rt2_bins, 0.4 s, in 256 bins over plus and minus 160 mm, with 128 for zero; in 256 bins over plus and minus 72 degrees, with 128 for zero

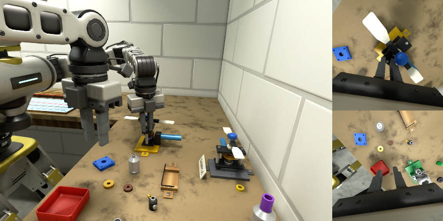R 391 -188 1022, 0 0 -100, 91 -41 0, 29. L 460 53 939, 1 10 -100, 88 48 5, 12. Base. Camera 553 -536 1210, -5 94 -33, 100 6 3

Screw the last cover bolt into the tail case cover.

0 128 128 128 128 128 128 187 128 128 128 124 121 219 226 128 128 128
